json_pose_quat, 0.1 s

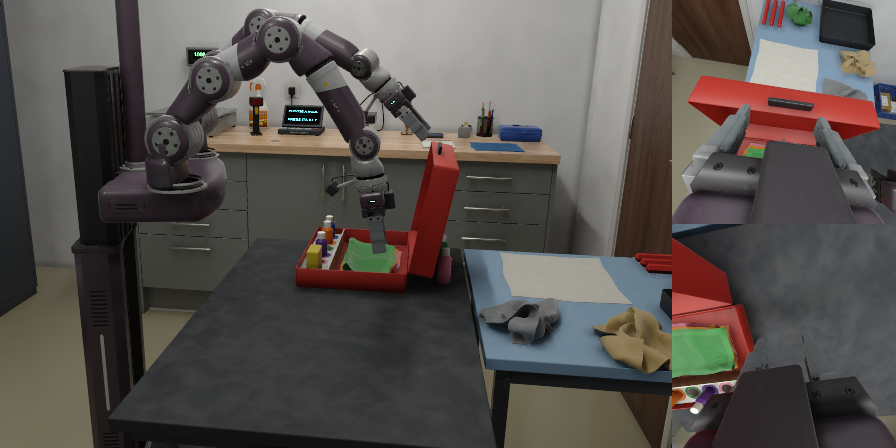R 504 -281 155, 16 -3 -99, -21 -98 0, 50. L 653 -21 365, 68 -15 -72, -25 -97 -3, 92. Base. Camera 265 -1612 586, 10 96 -28, 99 -10 1
{"right": {"position": [0.504, -0.281, 0.155], "rotation": [0.008, 0.991, -0.104, 0.083], "gripper": 0.050}, "left": {"position": [0.653, -0.021, 0.365], "rotation": [0.033, 0.919, -0.121, 0.374], "gripper": 0.092}, "base": [0.000, 0.000, 0.000]}

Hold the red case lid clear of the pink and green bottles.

{"right": {"position": [0.504, -0.281, 0.154]}, "left": {"position": [0.660, -0.032, 0.365], "rotation": [0.042, 0.917, -0.103, 0.383]}}
